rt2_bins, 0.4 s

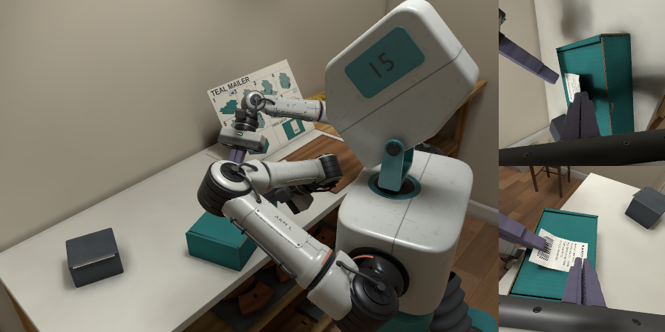R 528 -75 921, -5 70 -71, 100 7 0, 3. L 434 -42 911, 79 5 -61, -61 -4 -79, 0. Base. Camera -58 747 1606, 45 -72 -52, -86 -50 -5

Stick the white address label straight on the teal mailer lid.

0 127 156 108 128 128 128 242 128 128 122 128 128 127 229 128 128 128
